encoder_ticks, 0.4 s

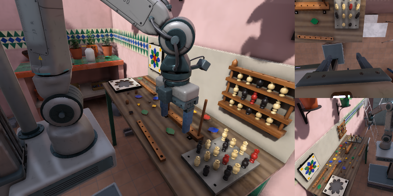R joints 14 -1 -35 124 4 54 -49, 308 -262 306, 8 0 -100, -3 -100 0, 80. Torso joints 557. Base. Camera 48 -505 564, 50 73 -48, 83 -56 1
2202,2040,1653,3455,2088,2659,1494,80,557,0,0,2048

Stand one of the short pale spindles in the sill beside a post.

2239,2202,1680,3435,2295,2513,1361,61,557,0,0,2048
